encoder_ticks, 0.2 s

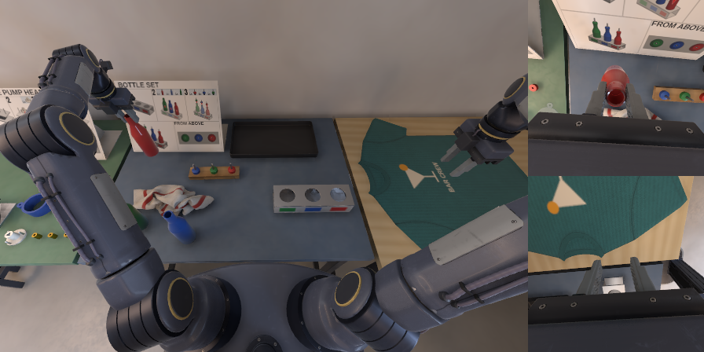R joints 33 17 -2 74 -16 77 -123, 402 -528 273, 0 0 -100, -100 0 0, 42. L joints 16 44 -8 42 -8 75 -23, 625 468 253, 22 0 -98, 1 -100 0, 27. Torso joints 570. Base. Head 0 55. Camera 46 0 733, 57 0 -82, 0 -100 0
2422,2245,2022,2893,1864,2926,649,42,2235,2547,1952,2522,1958,2902,1790,27,570,0,0,2048,2047,2674

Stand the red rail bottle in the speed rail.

2422,2245,2022,2893,1865,2926,648,42,2166,2477,1941,2640,1937,2869,1850,0,570,0,0,2048,2049,2674
